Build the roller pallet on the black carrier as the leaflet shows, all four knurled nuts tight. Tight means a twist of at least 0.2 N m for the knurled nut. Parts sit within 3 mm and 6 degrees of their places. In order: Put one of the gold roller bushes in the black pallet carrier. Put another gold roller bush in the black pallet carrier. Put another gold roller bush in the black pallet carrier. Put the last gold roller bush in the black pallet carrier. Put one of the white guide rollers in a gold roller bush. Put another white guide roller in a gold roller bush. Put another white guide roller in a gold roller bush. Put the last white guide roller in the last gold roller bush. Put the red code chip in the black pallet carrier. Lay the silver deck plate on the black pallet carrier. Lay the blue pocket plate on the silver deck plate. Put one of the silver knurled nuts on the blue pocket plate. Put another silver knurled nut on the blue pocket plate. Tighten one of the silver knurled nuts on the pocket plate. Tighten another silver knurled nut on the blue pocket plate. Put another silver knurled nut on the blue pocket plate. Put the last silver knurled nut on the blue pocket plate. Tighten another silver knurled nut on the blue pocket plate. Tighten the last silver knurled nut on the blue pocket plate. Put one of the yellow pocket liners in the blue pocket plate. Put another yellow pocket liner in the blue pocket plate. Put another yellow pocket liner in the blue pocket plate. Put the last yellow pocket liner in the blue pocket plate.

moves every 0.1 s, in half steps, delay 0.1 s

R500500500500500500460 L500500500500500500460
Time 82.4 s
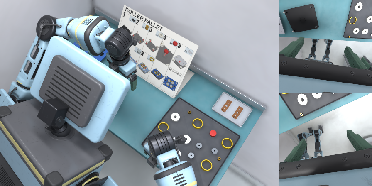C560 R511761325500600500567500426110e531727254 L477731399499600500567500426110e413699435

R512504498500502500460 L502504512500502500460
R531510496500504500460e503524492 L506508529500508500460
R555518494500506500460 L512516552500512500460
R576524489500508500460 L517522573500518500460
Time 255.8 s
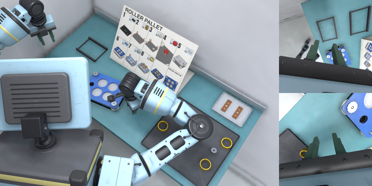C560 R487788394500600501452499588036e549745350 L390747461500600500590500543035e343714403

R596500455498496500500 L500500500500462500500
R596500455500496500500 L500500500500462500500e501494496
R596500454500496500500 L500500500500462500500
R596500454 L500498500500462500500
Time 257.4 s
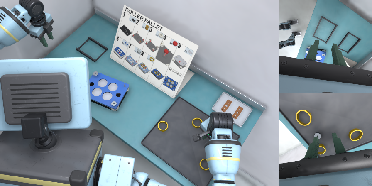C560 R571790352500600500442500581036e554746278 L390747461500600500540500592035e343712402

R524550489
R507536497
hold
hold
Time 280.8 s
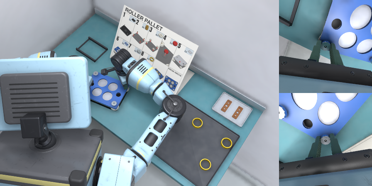C560 R475799433500600500482500598024e525752376 L425797424501600500586499449024e349735410

R504500499498610500500 L500500500502610502500
R502500498498610500500 L500500500502610500500
R502500498498612500500 L500500498502612500500
R502500498498612500500 L500500498502612502500e500502500
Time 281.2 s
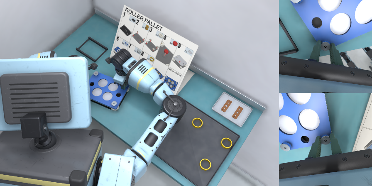C560 R475799433500600500552500586024e526751376 L425797424501600500531499405024e349736410

R500500498498610500500 L500500498502612502500
R500500498498610500500e498500502 L498500498502610500500
R500500498498610500500 L498500500500610500500
R500500498500610500500 L500500500500610500500e500502500
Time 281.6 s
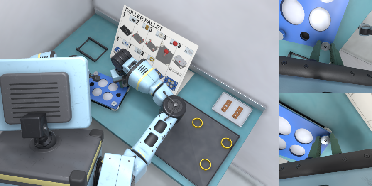C560 R476799433500600500598500520024e525752376 L425798424500600500451500413024e349738410

R500500498500610500500 L500500500502610500500
R498500500500612500500 L500500500502612500500
R498500500500612500500e500504500 L500500500502612502500
R498500500500610500500 L500500500502610502500e500502500
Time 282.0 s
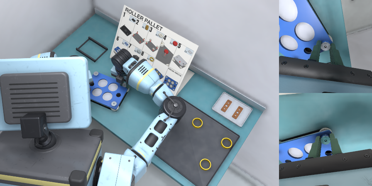C560 R476799433501600499575499434024e525754376 L425798424500600500401500487024e349740410

R498500500500610500500 L500500500500610500500
R498500502500610500500 L500500500500612500500
R496500501500610500500e498502502 L498500500500612502500e500502500
R496500501500610500500 L500500500500610502500
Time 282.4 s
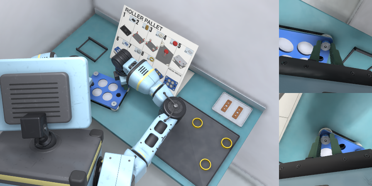C560 R476799433501600499503499400024e525754376 L425798424500600500423500564024e348741410

R498500502500594502500 L500500500500592500500
R498500502500552502500 L500500500502552500500
R498500502500516500500
L500500500500502500500
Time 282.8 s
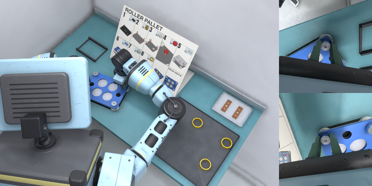C560 R476799433500600499452500413024e525755376 L425798424500600500466500594024e349742410

hold
hold
R498500502500498500510 L500500500500500500510
R498500502500498500508 L500500500500500500508
hold
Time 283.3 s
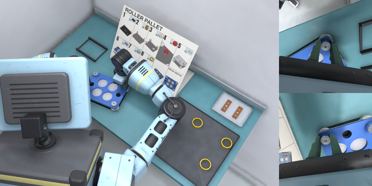C560 R476799433500600499451500413030e525755376 L425798424500600500466500594032e349742410

hold
R500498500500486500500 L500500500500484500500e500494500
R500498500500454500500 L500500500500444500500
R500500500500426500500e502492498 L500500500500410500500e500492500
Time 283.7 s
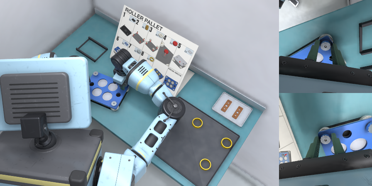C560 R475799433500600499454499411032e525755376 L425798424500600500462500593032e349741410

R500500500500414500500 L500500500500396500500
R502500500500412500500 L500500500500394498500
R500502500500412502500 L500500500500394498500e498496500
R500500500500412500500 L500500500500394500500
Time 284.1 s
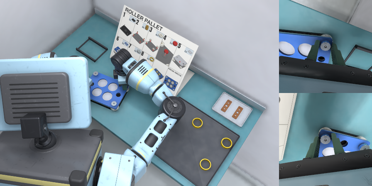C560 R475799433501600499512499401032e525754376 L425798424500600500411500545032e349741410

R500500500500412500500e502490498 L500500500498394500500e502490500
R500500500500412500500 L500500500498394500500
R500500500500412500500 L500500502500394500500
R500500500500412500500 L500502500500396500500e500496500
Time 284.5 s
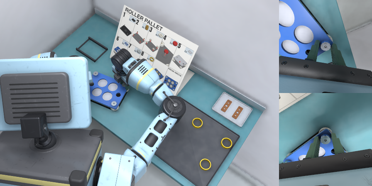C560 R476799433500600499570499429032e525753376 L425798424500600500405500468032e349739410

R500500500500412500500e502494498 L500500500500396500500
R500500498500412500500 L500498498500394500500
R500496500500414500500 L500496500500394498500
R500504500500412500500 L498504500498394498500
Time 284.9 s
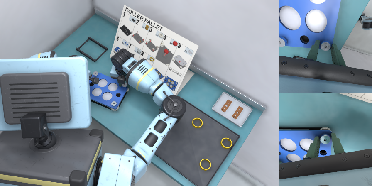C560 R475798433500600500599500487032e525752376 L425797424500600500455500411032e349737410

R500500502500412500500e500494502 L500500502500394500500e501492496
R500500500500426500500 L500500500500412500500
R500498500500460500500 L502498500500452500500
R500500500 L500500500
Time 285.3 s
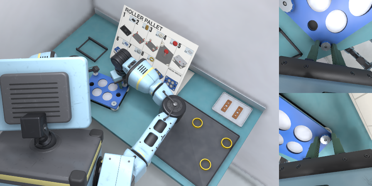C560 R475799433500600499587500550032e525752376 L425798424500600500531500405032e349736410

hold
L500500500500500500500
hold
hold
R500500500500500500468 L500500500500500500468
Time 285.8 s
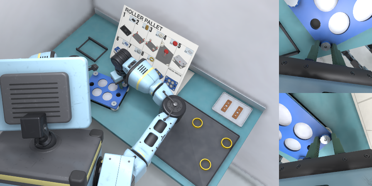C560 R475799433501600499586500551032e525752376 L425798424500600500534500406032e349736410

hold
hold
hold
R500500500500514500500 L500500500500516500500
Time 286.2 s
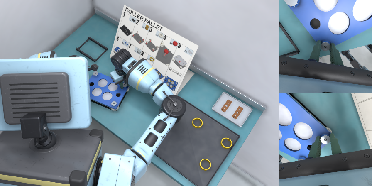C560 R475799433501600499586500551024e525752376 L425798424500600500534500406024e349736410

R500500500500546500500 L500500500500556500500e498500500
R500500500500574500500 L500502500500590500500
R500500500500586500500 L500502500500602500500
R500500500500588500500 L500502500500602500500e500504500
